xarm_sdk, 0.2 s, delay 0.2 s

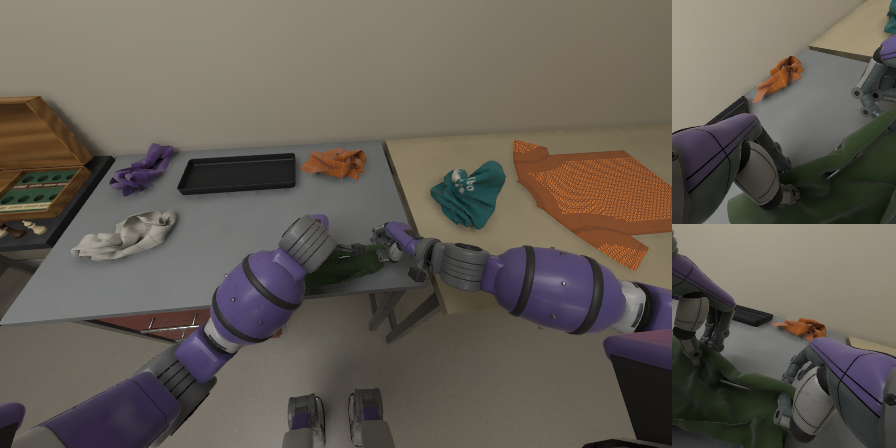R 411 -130 835, 13 45 -88, 97 12 21, 0, tips 17 37 107, 21 50 108, 6 45 63, -10 43 56. L 424 6 847, 0 0 -100, -100 0 0, 9, tips 15 -22 125, 22 -46 124, 4 -46 125, -12 -47 122. Base. Head -5 55. Camera 142 -6 1342, 57 -5 -82, -9 -100 0
right.set_servo_cartesian([411.5, -130.1, 834.7, 166.9, -24.9, 102.7])
right.set_gripper_position(0)
right.move_thumb(17.1, 37.2, 106.5)
right.move_index(20.7, 50.3, 107.9)
right.move_middle(6.2, 44.8, 62.6)
right.move_ring(-9.8, 42.5, 55.7)
left.set_servo_cartesian([423.6, 5.9, 847.3, 179.9, 0.0, -90.3])
left.set_gripper_position(82)
left.move_thumb(14.6, -21.6, 124.6)
left.move_index(21.7, -46.3, 124.3)
left.move_middle(3.7, -45.5, 124.9)
left.move_ring(-12.3, -46.9, 121.7)
base.move(0.0, 0.0, 0.0)
head.move(-4.9, 54.9)

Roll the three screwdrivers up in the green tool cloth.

right.set_servo_cartesian([411.5, -129.7, 850.7, 166.8, -25.0, 102.6])
right.move_thumb(18.3, 43.9, 103.5)
right.move_index(20.8, 44.4, 104.3)
right.move_middle(6.2, 44.8, 63.0)
right.move_ring(-9.8, 42.0, 55.8)
left.set_servo_cartesian([423.5, 5.4, 862.8, 179.9, 0.0, -90.2])
left.set_gripper_position(0)
left.move_thumb(15.7, -36.0, 121.7)
left.move_index(20.7, -41.6, 122.1)
left.move_middle(4.2, -43.6, 123.9)
left.move_ring(-12.4, -46.4, 121.4)
